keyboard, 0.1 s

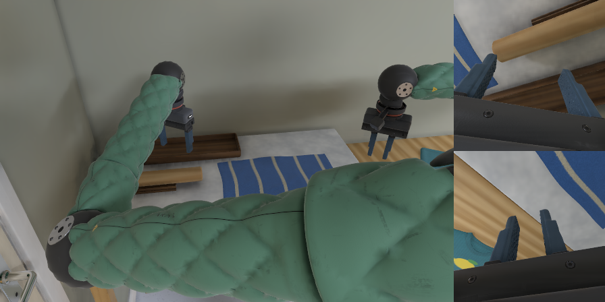R 411 560 781, 1 100 0, -88 1 47, 28. L -161 563 843, 0 100 0, -90 0 44, 80. Base. Camera 714, -1 57 82, 100 2 0

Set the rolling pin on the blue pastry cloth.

R> a12 f12 s18 e7 L> a11 f7 s2 e6
